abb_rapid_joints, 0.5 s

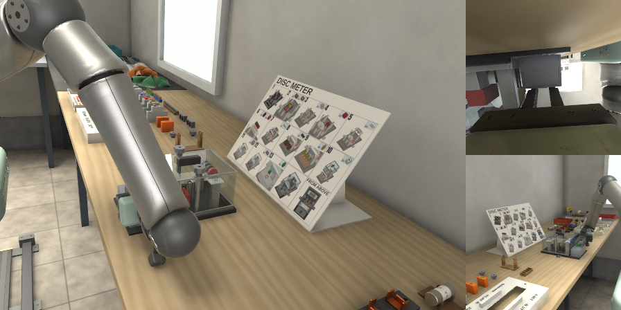R joints 50 55 -2 93 40 106 19, 387 -216 64, -1 98 -18, -100 -1 0, 22. Torso joints 469. Base. Camera 229 -834 414, 49 79 -38, 87 -49 10
MoveAbsJ [49.6,54.8,-2.3,92.7,40.0,106.1,18.8], vmax, fine, tool0;
g_MoveTo 21.8;
Set_torso [469.5];
Set_base [0.0,0.0,0.0];

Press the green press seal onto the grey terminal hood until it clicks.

MoveAbsJ [51.7,48.8,0.6,94.3,39.5,107.9,23.0], vmax, fine, tool0;
Set_base [0.0,-0.2,0.0];
